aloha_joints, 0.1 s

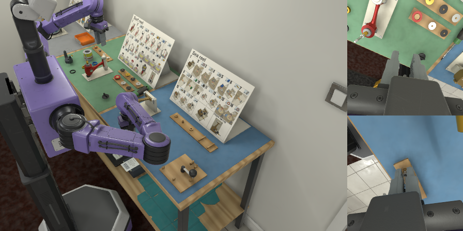R joints 84 47 81 135 -71 -100 38, 325 -108 32, 0 0 -100, 99 -14 0, 8. L joints 99 84 106 112 -18 -149 116, 406 403 257, 0 0 -100, 42 -91 0, 24. Torso joints 714. Base. Camera -10 -1050 1043, 38 64 -67, 86 -51 0
[1.737, 1.463, 1.851, 1.952, -0.313, -2.606, 2.029, 0.25, 1.471, 0.823, 1.412, 2.351, -1.244, -1.753, 0.659, 0.08, 0.714, 0.000, 0.000, 0.000]

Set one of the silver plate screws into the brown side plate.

[1.727, 1.468, 1.852, 1.957, -0.331, -2.588, 2.012, 0.25, 1.504, 0.798, 1.498, 2.354, -1.110, -1.839, 0.486, 0.00, 0.717, 0.000, 0.000, 0.000]
